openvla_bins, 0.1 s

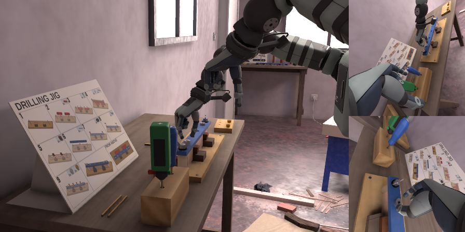R 40 59 1138, 0 97 24, -88 11 -47, 13, tips 13 21 104, 13 57 105, 6 37 62, -8 34 55. L 105 -38 793, -1 97 24, 69 18 -70, 48, tips 13 2 105, 12 -80 106, 5 -36 62, -9 -34 55. Base. Camera 432, 0 -97 -23

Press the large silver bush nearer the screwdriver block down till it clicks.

128 128 128 128 128 128 30 128 131 128 128 124 128 128 128 128 128 128 128 128 128 128 128 128 128 150 128 128 128 128 128 128 128 128 128 128 128 128 128 128 128
